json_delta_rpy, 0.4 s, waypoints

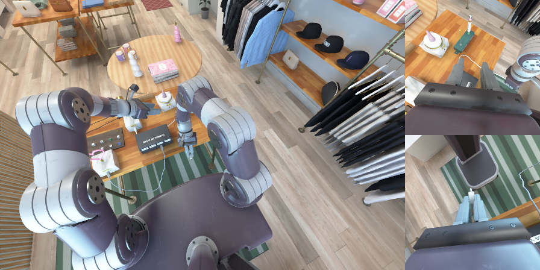R 342 -103 896, -46 7 -89, 33 94 -9, 12. L 555 -13 1082, 29 -69 -66, -92 -39 0, 40. Base. Camera 5 -27 1669, 47 -20 -86, -40 -92 0

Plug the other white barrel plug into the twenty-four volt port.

{"right": {"position": {"x": 20.8, "y": 25.0, "z": 5.0}, "rotation": {"roll": -2.1, "pitch": -4.5, "yaw": -26.2}, "grip": 0.00}}
